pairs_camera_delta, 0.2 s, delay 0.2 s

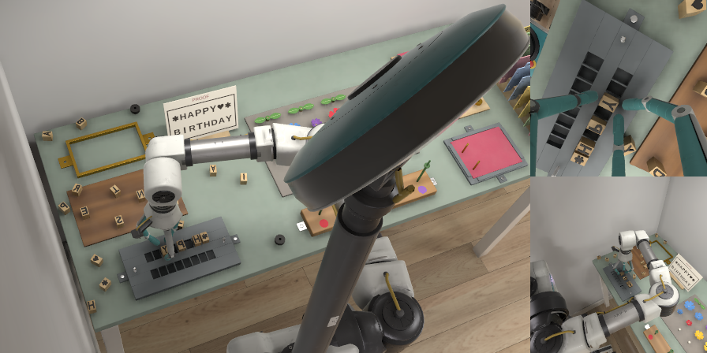R -250 162 1661, -13 52 85, -36 -82 45, 30, tips 0 -38 199, 11 6 200, -11 6 200. Base. Camera 1572, 11 -50 -86

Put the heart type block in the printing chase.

position x=-32 y=-3 z=-31 rotation rx=-3.7 ry=+17.4 rz=+28.1 grip=+1 thumb thumb_x=+0 thumb_y=-1 thumb_z=+0 index index_x=-1 index_y=+0 index_z=+0 middle middle_x=+0 middle_y=+0 middle_z=+0
